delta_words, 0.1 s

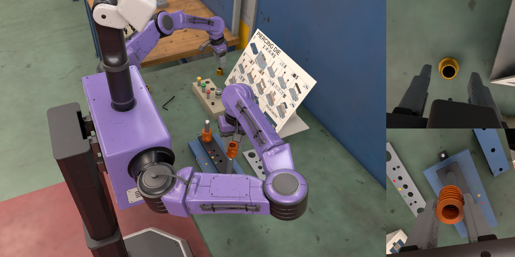R 123 864 767, 0 100 0, -99 0 -14, 35. L 129 1006 1443, 19 98 7, 39 -1 -92, 52. Base. Camera 1077, 0 71 70, 100 1 0

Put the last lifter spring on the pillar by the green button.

R left 1 down 11 tipaway 0 close 10 L right 0 B500500500
